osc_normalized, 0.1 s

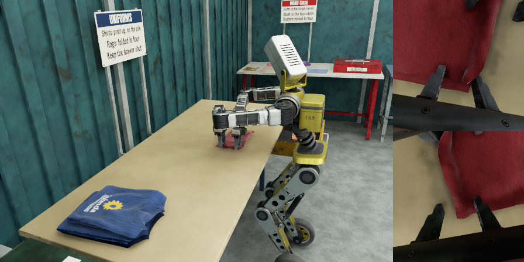R 316 102 846, 5 0 -100, 0 -100 0, 50. L 420 81 837, -5 0 -100, -1 100 0, 45. Base. Camera -182 1711 1620, 40 -84 -37, -91 -41 -5

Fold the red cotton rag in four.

[-0.007, 0.008, 0.007, 0.000, 0.000, 0.000, 0.00, 0.001, 0.014, 0.000, 0.000, 0.000, 0.000, 0.04, 0.000, 0.000, 0.000]
